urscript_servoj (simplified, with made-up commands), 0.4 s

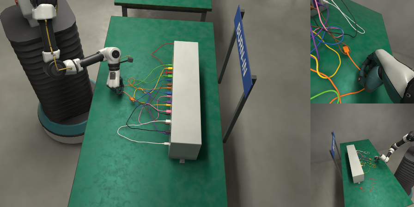R joints -19 31 107 -7 -104 143, 237 -499 17, 21 -20 -96, -67 -74 0, 0, tips 19 39 107, 19 51 108, 7 46 61, -11 43 54, -22 43 50. Torso joints 386. Base. Camera -98 -1458 1344, 29 50 -82, 89 -46 3
servoj([-0.3295, 0.5374, 1.8592, -0.1203, -1.8168, 2.4977])
rq_move(255)
set_thumb([0.019, 0.039, 0.107])
set_index([0.019, 0.051, 0.108])
set_middle([0.007, 0.046, 0.061])
set_ring([-0.011, 0.043, 0.054])
set_little([-0.022, 0.043, 0.050])
set_torso([0.386])
set_base([0.000, 0.000, 0.0000])

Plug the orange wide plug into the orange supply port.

servoj([-0.3412, 0.5246, 1.9161, -0.1349, -1.8638, 2.4935])
set_thumb([0.020, 0.053, 0.098])
set_index([0.022, 0.037, 0.098])
set_middle([0.007, 0.045, 0.062])
set_ring([-0.010, 0.044, 0.055])
set_little([-0.021, 0.042, 0.051])
set_base([0.000, 0.000, -0.0001])
